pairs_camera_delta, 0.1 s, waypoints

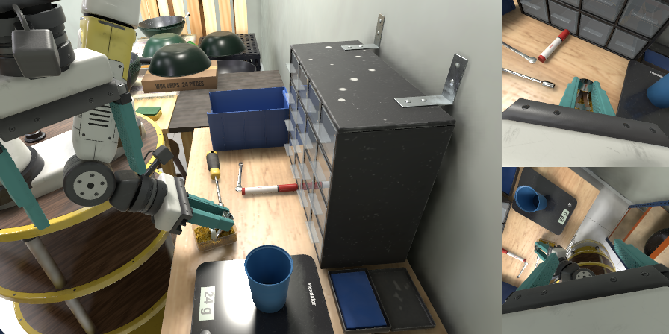R -186 23 380, 4 81 59, -66 46 -59, 110. L -55 104 657, 77 33 54, 31 55 -77, 26. Camera 1367, -5 -81 -59

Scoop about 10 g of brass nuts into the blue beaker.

R: rotation rx=-0.1 ry=+0.0 rz=+0.0 | L: position x=+1 y=-1 z=+0 rotation rx=-1.3 ry=-1.8 rz=+2.5 grip=-25
